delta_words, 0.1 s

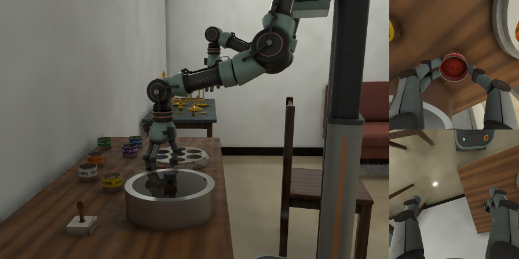R 88 139 1585, 0 100 0, -33 0 -94, 126, tips 0 -75 146, 12 74 147, -12 74 147. L -94 328 970, 0 100 1, 70 0 71, 48, tips 0 34 146, 12 -31 147, -12 -32 147. Base. Camera 373, 0 21 98, 100 1 0

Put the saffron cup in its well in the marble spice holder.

R right 0 tipaway 0 L right 0 close 17t500483495i500512497m500513497
